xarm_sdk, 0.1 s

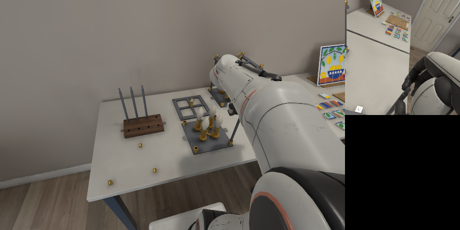R 426 -281 1039, 20 -9 -98, -19 -98 5, 13, tips 25 42 154, 25 91 156, 9 61 100, -14 59 87, -31 56 80. Base. Head -14 43. Camera 21 135 1497, 71 -18 -68, -25 -97 0
arm.set_servo_cartesian([426.4, -281.0, 1038.7, 176.9, -12.2, -10.5])
arm.set_gripper_position(81)
arm.move_thumb(24.6, 41.8, 154.1)
arm.move_index(24.9, 91.1, 156.4)
arm.move_middle(9.3, 61.1, 100.3)
arm.move_ring(-14.2, 58.8, 87.3)
arm.move_little(-30.9, 56.5, 79.6)
base.move(0.0, 0.0, 0.0)
head.move(-14.3, 43.0)

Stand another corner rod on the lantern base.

arm.set_servo_cartesian([426.5, -281.0, 1038.8, 176.8, -12.2, -10.5])
arm.set_gripper_position(82)
arm.move_thumb(24.6, 42.1, 154.1)
arm.move_index(24.9, 91.2, 156.4)
arm.move_middle(8.3, 62.3, 104.9)
arm.move_ring(-14.2, 58.3, 89.7)
arm.move_little(-29.9, 56.5, 81.6)
base.move(0.0, -0.1, 0.0)
